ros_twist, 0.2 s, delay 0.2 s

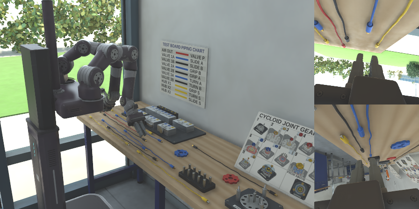R 306 -282 830, -1 -77 -64, 100 -2 0, 14. L 307 217 825, 0 77 -64, -100 1 2, 16. Base. Camera -550 -1593 1517, 56 77 -31, 81 -59 1

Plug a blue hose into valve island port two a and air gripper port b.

right_twist: {linear: {x: -0.003, y: -0.006, z: -0.086}, angular: {x: 0.00, y: 0.00, z: 0.00}}
right_gripper: {position: 0.014}
left_twist: {linear: {x: 0.007, y: -0.011, z: -0.084}, angular: {x: 0.00, y: -0.02, z: 0.01}}
left_gripper: {position: 0.016}
cmd_vel: {linear: {x: 0.000, y: 0.000}, angular: {z: 0.00}}
